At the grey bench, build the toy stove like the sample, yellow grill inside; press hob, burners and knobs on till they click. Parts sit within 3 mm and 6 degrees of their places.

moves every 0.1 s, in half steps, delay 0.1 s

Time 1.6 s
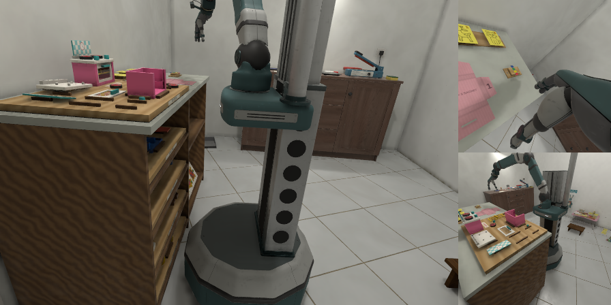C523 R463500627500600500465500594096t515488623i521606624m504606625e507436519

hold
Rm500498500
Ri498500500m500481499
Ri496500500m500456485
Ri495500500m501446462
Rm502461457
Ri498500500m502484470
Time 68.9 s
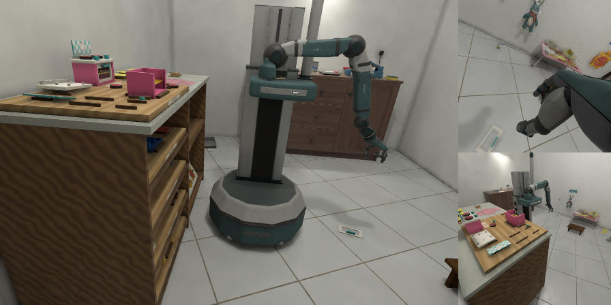C523 R701630562507598520593501462041t515508624i515585626m506544574e640497562

R500514500e500514500
R500520500e500520500
R500526500e500526500
R500532500e500532500
R500538500e500538500
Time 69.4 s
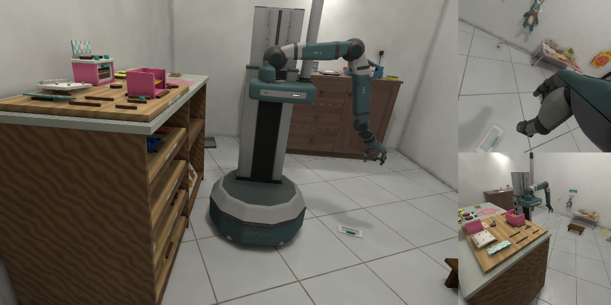C523 R701635562507598520593501462041t515508624i515585626m506544574e640501562

R498544501e500544500
R498550501e500550500
R500550500e500550500
R500546500e500548500
R500544500e500544500
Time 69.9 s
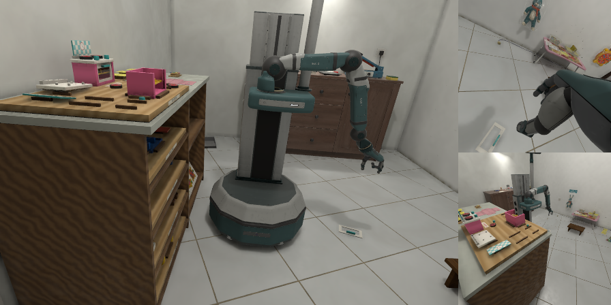C523 R701647562507598520593501462041t515508624i515585626m506544574e640513562

R500542500e500542500
R500542500e500542500
R500542500e500542500
R500540500e500540500
R500538500e500538500
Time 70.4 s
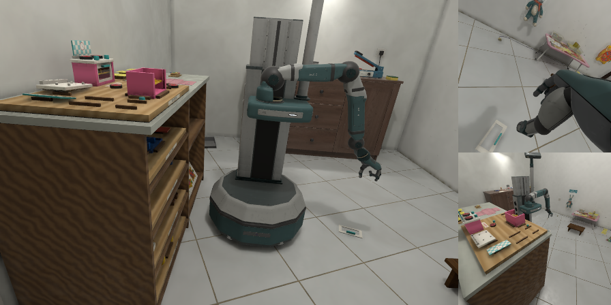C523 R701659562507598520593501462041t515508624i515585626m506544574e640525562

R500536500e500538500
R497540499e500540500
R497542499e500542500
R500540500e500540500
R500538500e500540500
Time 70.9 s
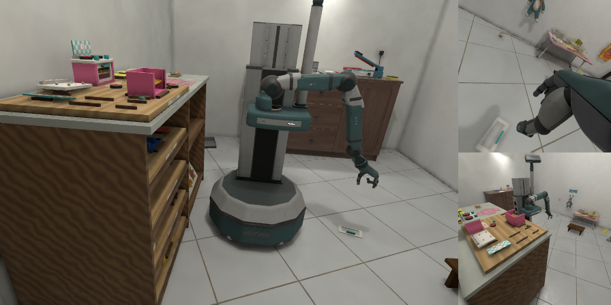C523 R701670562508598520593500462041t515508624i515585626m506544574e640536562

R500538500e500540500
R500542500e500544500
R500542500e500542500
R500540500e500542500
R500542500e500542500
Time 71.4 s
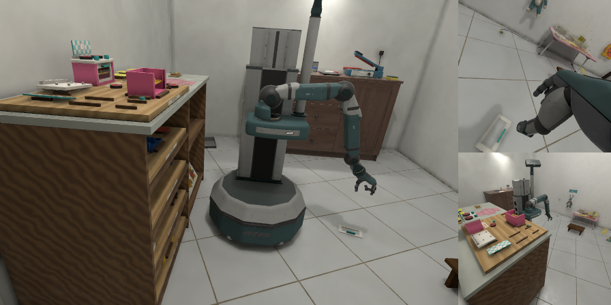C523 R701681562507598520593501462041t515508624i515585626m506544574e640547562

R500542500e500544500
R500542500e500544500
R500544500e500544500
R500542500e500542500
R500542500e500542500
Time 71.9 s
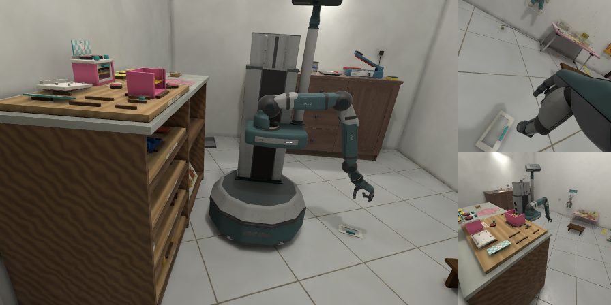C523 R701693562507598520593501462041t515508624i515585626m506544574e640559562

R500542500e500542500
R500542500e500542500
R500540500e500540500
R500538500e500540500
R500540500e500540500
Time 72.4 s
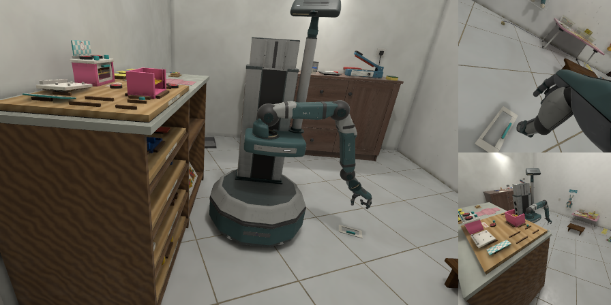C523 R701704562507598520593501462041t515508624i515585626m506544574e640570562

R498538501e500540500
R500540500e500540500
R500542500e500542500
R500542500e500542500
R500540500e500540500
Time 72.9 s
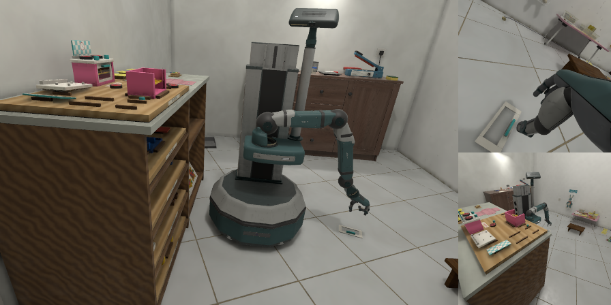C523 R701715562507598520593501462041t515508624i515585626m506544574e640581562

R500536500e500538500
R500530500e498532501
R500526500e498526501
R500518500e498518501
R500510500
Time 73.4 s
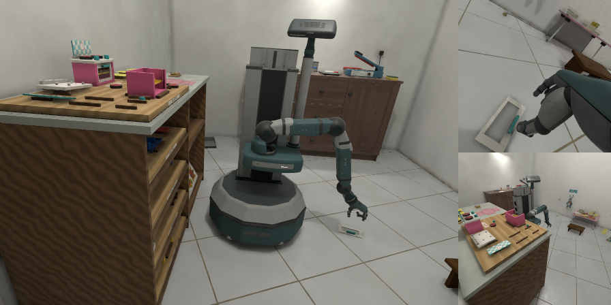C523 R701724562507598520593501462041t515508624i515585626m506544574e640590562

hold
hold
hold
hold
R500526500
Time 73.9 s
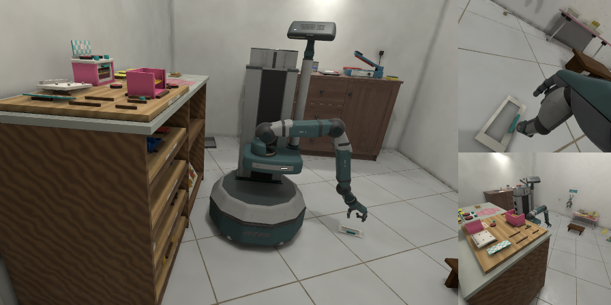C523 R701725562507598520593501462041t515508624i515585626m506544574e640592562

R498552501499500498500
R496574500
R496580500
R496574500
R496560502
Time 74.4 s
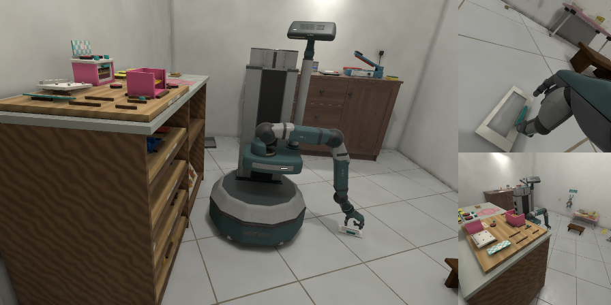C523 R701741562508598520593500463041t515508624i515585626m506544574e641605562

R498544501
R499530498
R499516498
hold
R500500500
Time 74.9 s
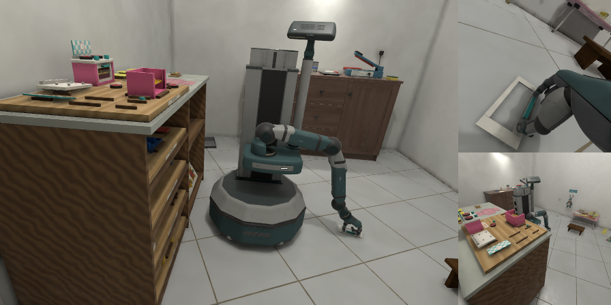C523 R700750562508598520593500463042t515508624i515585626m506544574e640616562

hold
Rt500506500i500497500
hold
Ri500497500
Rt500504500i500496500
Rt500504500i500496500
Ri500495500
Rt500504500i500495500
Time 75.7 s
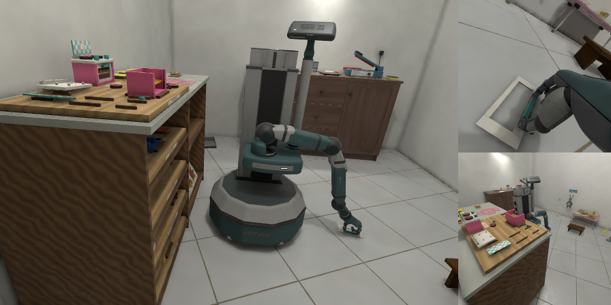C523 R700750562508598520593500463033t515514624i515580626m506544574e641616562

Rt500504500i500494500
Rt500502500i500497499
Rt501508499i501491498m500500498
Rt501514498i501486497m500500497
Rt501516497i502484497m500500497
R500496500t501516497i502483497m500500497
R500476500m500500497
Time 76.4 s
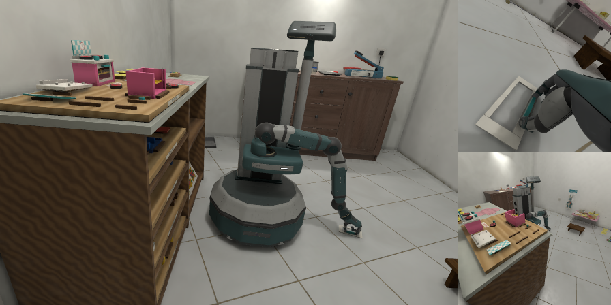C523 R700750562508598520593500463028t516517624i516576625m506544571e641616562

R500452500m500500497
R500432500i501484497m500500497
R500420500
R500414500m500500497
R501418502
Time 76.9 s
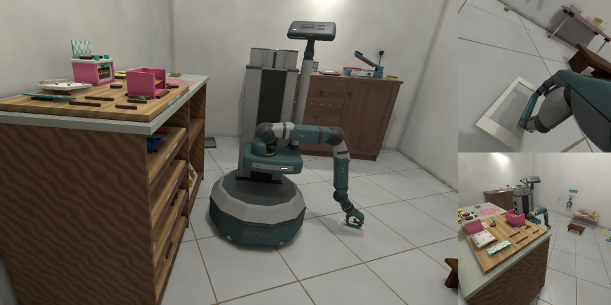C523 R700734562509598520593499462029t516517624i515576625m506544567e641602562

R501430502m500500497
R501446502
R500470500
Rm500501499
hold
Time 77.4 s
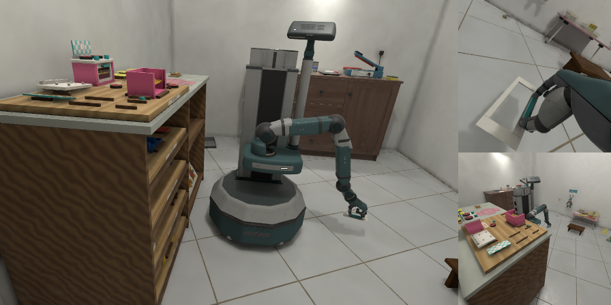C523 R700720562508598520593500462029t516517624i515576625m506544563e639587562

R501500502
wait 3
R501498502
hold
R501500502500500500500
R500500500
hold
R500498500
R500494500
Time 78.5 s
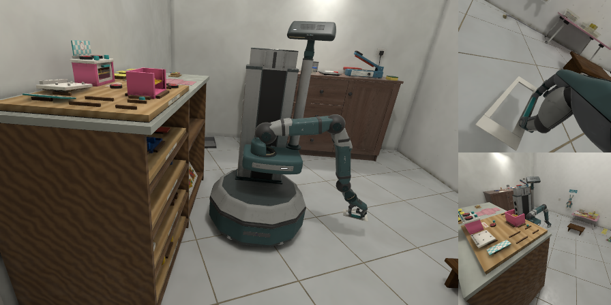C523 R700720562508598520593500463029t516517624i515576625m506545563e639587563

R500486500e500486500
R500478500e500480500
R500474500e500474500
R500468500e500468500
R500460500e500460500
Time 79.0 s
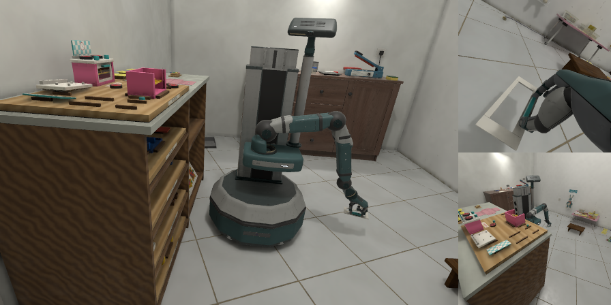C523 R700715562508598520593500463029t516517624i515576625m506545563e638582563

R500454500e500456500
R500450500e498450501
R500452500e498454501
R500462500e500462500
R500462500e500462500
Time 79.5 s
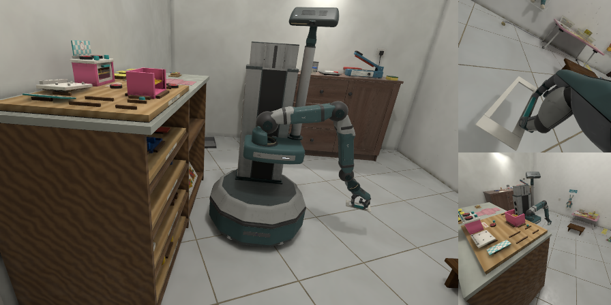C523 R700703562508598520593500463029t516517624i515576625m506545563e638570563

R500462500e500462500
R498460501e500462500
R498462501e500462500
R501464502t500516497e500464500
R500464500e500466500
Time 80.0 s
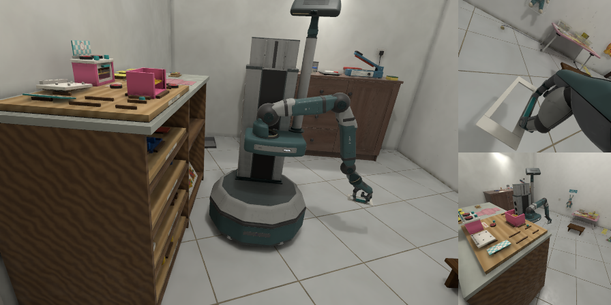C523 R700692562508598520593500463029t515517624i515576625m506545563e638560563

R500466500e500466500
R500464500e500466500
R500466500e500466500
R500464500e500466500
R500466500e500466500
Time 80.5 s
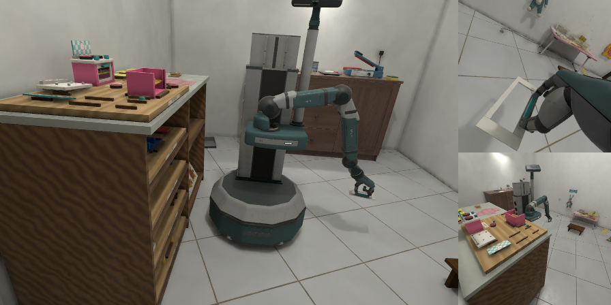C523 R700683562508598520593500463029t515517624i515576625m506545563e638551563

R500468500e502468499
R500462500e502462499
R500454500e500454500
R500452500e498452501
R500460500e500460500
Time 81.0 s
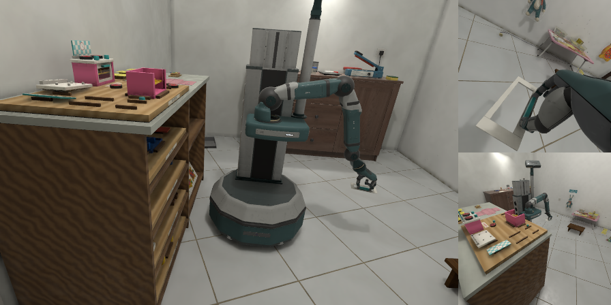C523 R700672562508598520593500463029t515517624i515576625m506545563e638540563

R500458500e500458500
R500458500e500458500
R500460500e500460500
R498462501e500462500
R498460501e500462500
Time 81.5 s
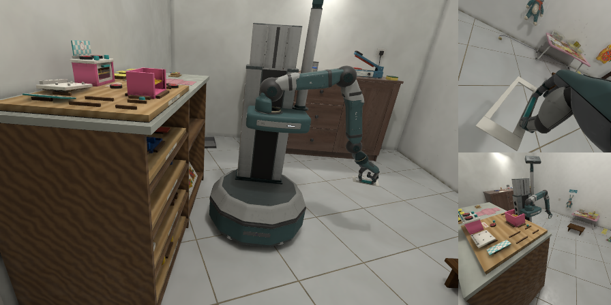C523 R700662562508598520593500463029t515517624i515576625m506545563e638529563

R501462502e500462500
R501460502e500460500
R500460500e500460500
R500458500e500460500
R500460500e500460500
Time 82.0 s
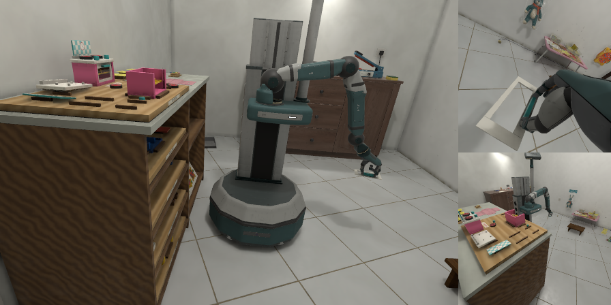C523 R700651562508598520593500463029t515517624i515576625m506545563e638518563

R500460500e500460500
R500462500e500462500
R500462500e500462500
R500460500e500462500
R500460500e500460500
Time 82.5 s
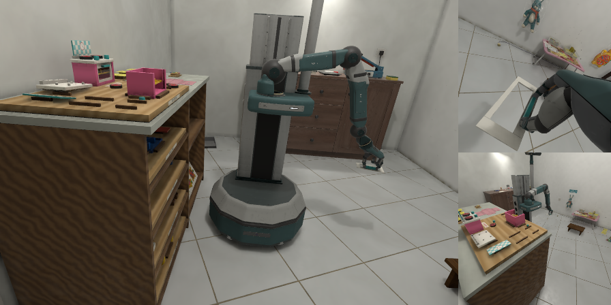C523 R700640562508598520593500463029t515517624i515576625m506545563e638508563

R500458500e500460500
R500460500e500462500
R498464501e500464500
R498466501e502466499
R500470500t502516498e503468501
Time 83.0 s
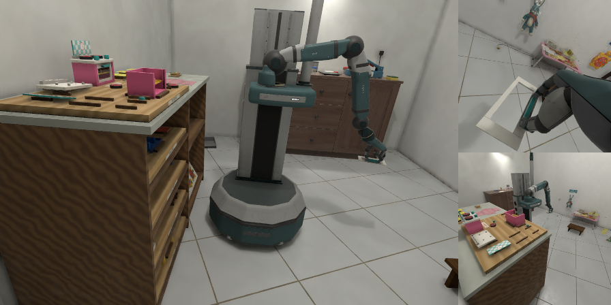C523 R700630562508598520593500463029t515517624i515576625m506545563e638498563

R500476500e502476499
R500482500e500482500
R500488500
hold
hold
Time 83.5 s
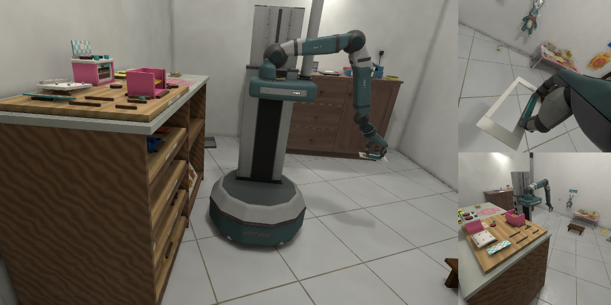C523 R700625562508598520593500463029t515517624i515576625m506545563e639492563

hold
R500494480497502499500
R499490459497504499500
R497482435496506500500
R495476417493508499500
R490466390490510498500
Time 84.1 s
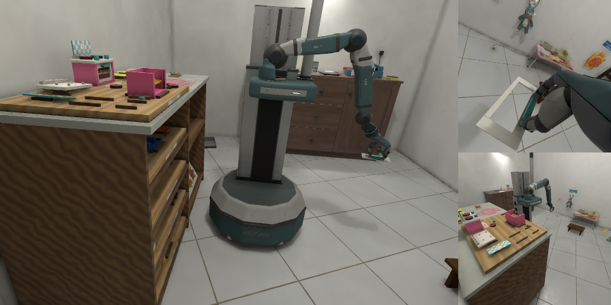C523 R700623554509598517592499460029t515517624i515576625m506545563e638490558

R487458372488512499500
R480454367488512499500
R473452367488512499500
R467448368489514500500
R462446370487514501500
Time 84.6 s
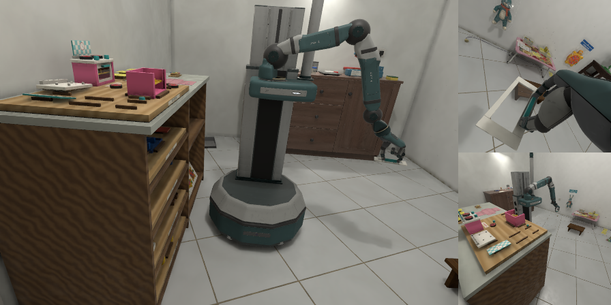C523 R697613522512599506587493451029t515517624i515576625m506545563e631482542

R454442374487512501500
R450442378487512501500
R442440381487512501500
R437440384487512501500
R432436388487512501500
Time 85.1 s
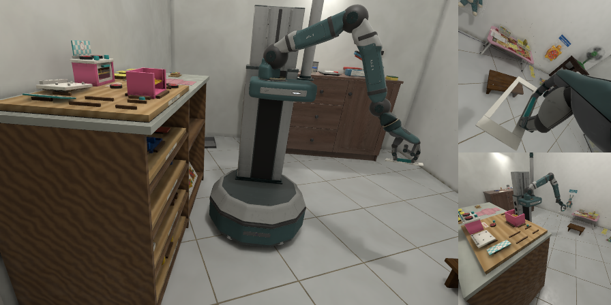C523 R685598489511599494581488442029t515517624i515576625m506545563e618472529

R426436393487512501500
R419436398486512504500
R416436402486512504500
R410434407488512503500
R403434412489514505500
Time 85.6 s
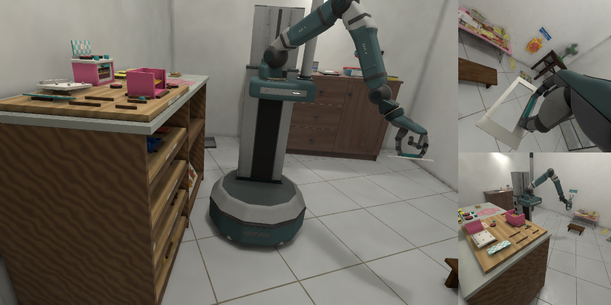C523 R665580460508598481574482435029t515517624i515576625m506545563e603461522

R400434418487514506500
R396434424487512506500
R392434430488512508500
R389434434488514508500
R386436442488514508500
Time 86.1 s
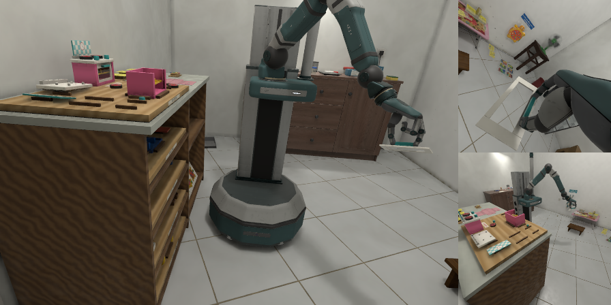C523 R639562439500595470567477429029t515517624i515576625m506545563e587451521

R382436448489514509500
R377436455489514509500
R375436460489514509500
R373436467490514511500
R372440474492514510500
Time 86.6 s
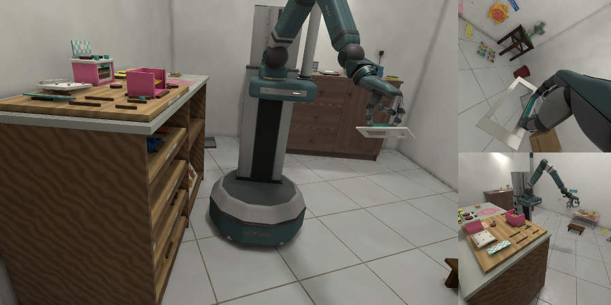C523 R607545425489591461559474424029t515517624i515576625m506545563e572442526

R369440482492516510500
R367440487490516511500
R367442496491516513500
R367444501493516514500
R366446510493516514500
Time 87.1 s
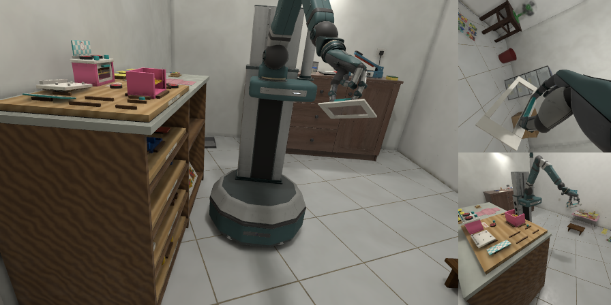C523 R573529421475586456551473418029t515517624i515576625m506545563e561435535

R365448517494516516500
R364450524496518515500
R365452527496518515500
R367456536497518517500
R368458542498518516500
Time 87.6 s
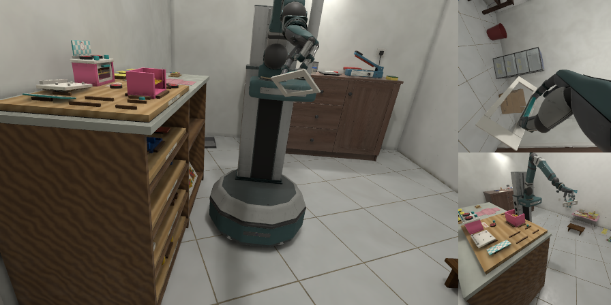C523 R538515425457579457541474413029t515517624i515576625m506545563e553431546

R368460548498518516500
R371464554499520518500
R372466562501520517500
R372470566503520516500
R373480568506520517500
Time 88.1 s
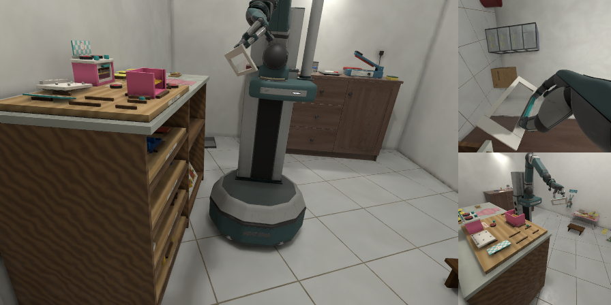C523 R504504439439571464529478407029t515517624i515576625m506545563e551428557

R374490570507520516500
R374496576509522516500
R377498582509522516500
R382500588511522515500
R386502593510522513500
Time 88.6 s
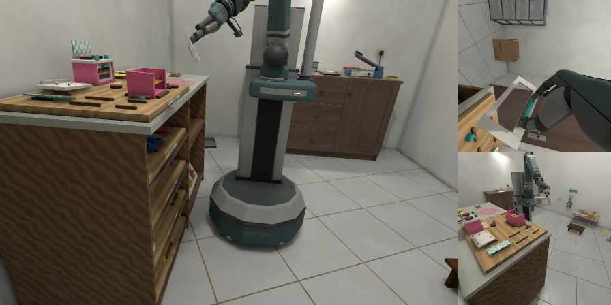C523 R471501458425563481514487402029t515517624i515576625m506545563e549428561

R393504598512520512500
R400508600512520512500
R420510586509516511500
R443512567508512507500
R460516548506510504500
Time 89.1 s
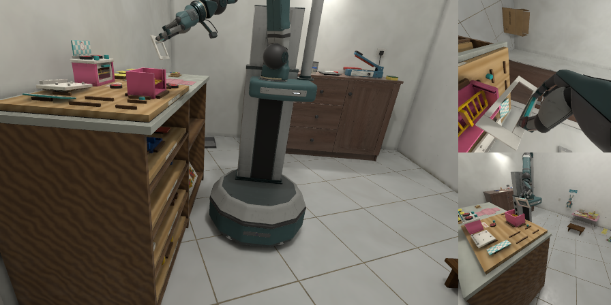C523 R445501482417555500498498400029t515517624i515576625m506545563e546428562

R470522535503506503500
R483528521503504503500
R493532510
R499528503
R501520502
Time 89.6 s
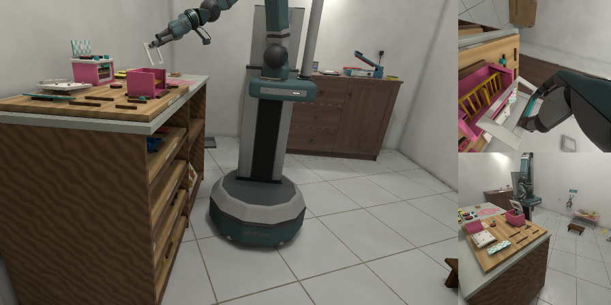C523 R439508490415553507493501400029t515517624i515576625m506545563e542429561

R503510501
R502504499
hold
hold
R499502498t500515497i501486498
R497506499t500513498i501487499
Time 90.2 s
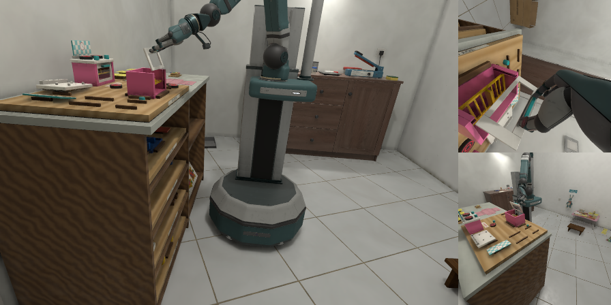C523 R439511491415553507493501400029t515517624i515576625m506545563e541429560

Rt500512498i501489499
R500502500499500498500t500510499
R500502500i501489499
R500506500500500500500t500509499i501490499
R500508500
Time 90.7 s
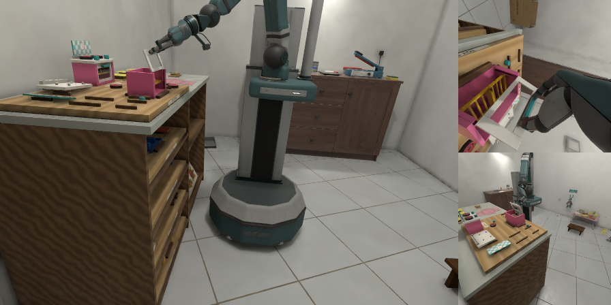C523 R439512490416553507493501400029t515516624i515576626m506545563e540429559

R500508500t501509499
Ri501491499
hold
R506502499499500498500
R515500500499500494500
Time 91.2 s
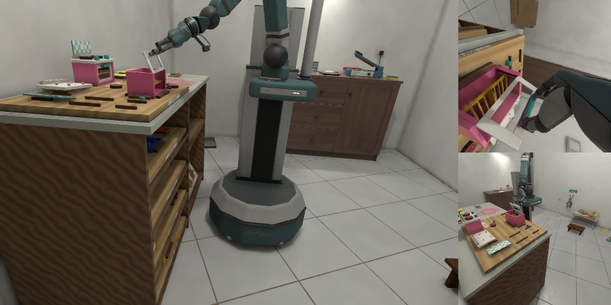C523 R438513490416553507493501400030t514516624i515577626m506545563e540430559

R517500499499500494500t501508499
R515498500499500494500
R515500500499500494500
R514500498499500494500
R510500498
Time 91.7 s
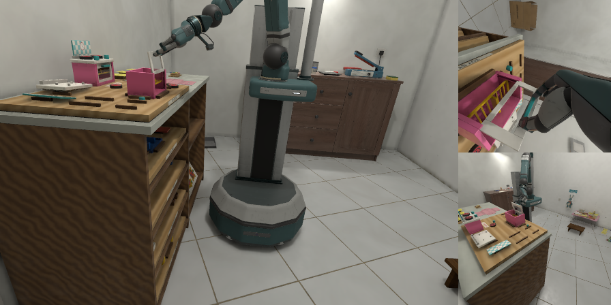C523 R443513490418558507493501400030t515516624i515576626m506545563e542429560

hold
hold
R500500500
R500502500
R500518500i500492499
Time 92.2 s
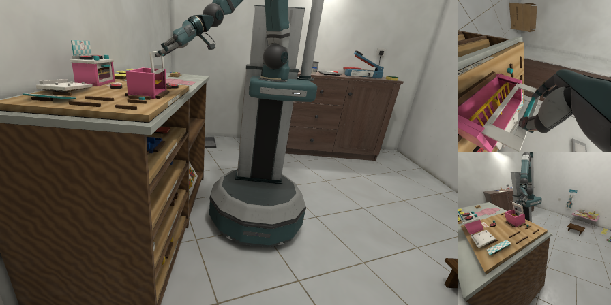C523 R444514490419559506493501400030t515516624i515576626m506545563e543429561

R500536500
R500548500t501507499m500500501
R502550499i501493499
R500548500
R500542500
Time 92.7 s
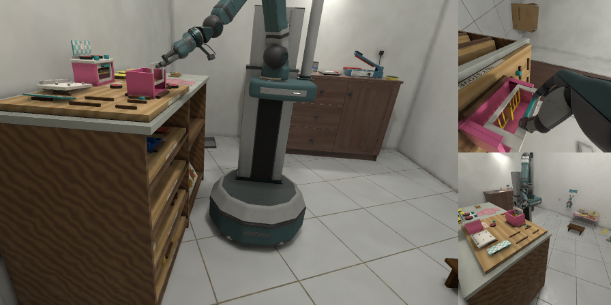C523 R444524490419559506493501400030t516516624i515576626m506545563e538430557

R501532502
R500522500
R500510500t500507499m500500501
hold
hold
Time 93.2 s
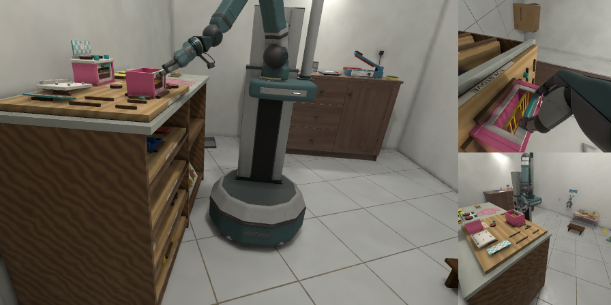C523 R444530490419559506493501400030t516516624i515576626m506545564e534432554

hold
Rt500504500i500497500
Rt500501500i501500500
Rt500498500i500502500
Rt500496500i500504500
Rt500494500i500507500m500499502
Ri500505500m500499505
Rt500498500m500500506
Rm500500506
R500490500m500500505
